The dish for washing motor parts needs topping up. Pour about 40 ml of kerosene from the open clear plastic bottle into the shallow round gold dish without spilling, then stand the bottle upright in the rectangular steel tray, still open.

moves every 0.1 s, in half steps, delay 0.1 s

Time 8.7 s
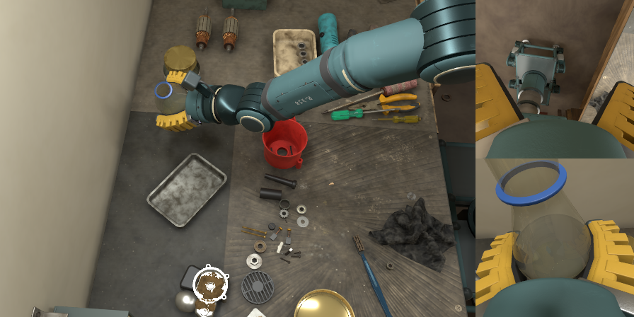C560 R478683382414537535520461590058e573601347 L667652250500600500400500507087e722575307

R581502426522494493500
R581504426520494492500
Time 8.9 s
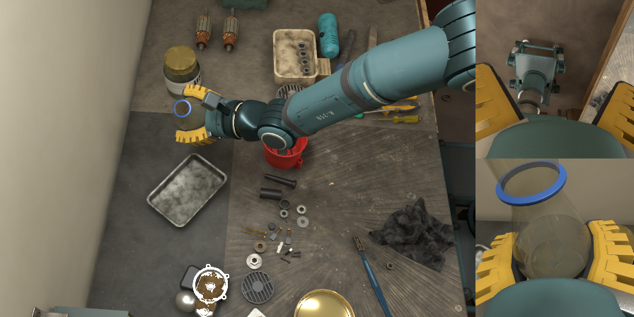C560 R487683374414536536517453587058e577598342 L667652250500600500400500507087e722575307

R583506425520496492500
R583506425520496492500
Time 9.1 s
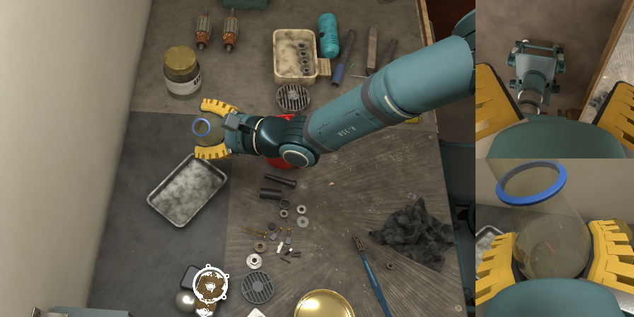C560 R496684366415536537513447583058e581595336 L667652250500600500400500507087e722575307

R581506424520494492500
R581508424520494492500
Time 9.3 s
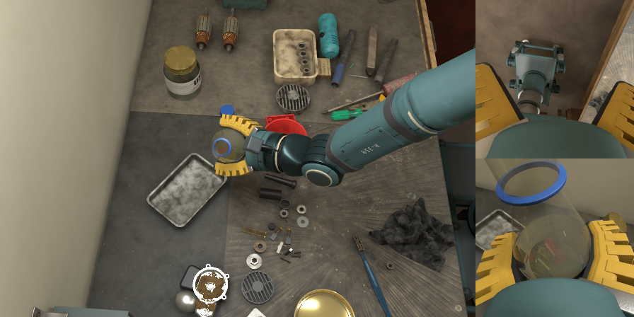C560 R505684358415536538510440579058e586592332 L667652250500600500400500507087e722575307

R581510426522494495500
R583514425522494495500e541502440
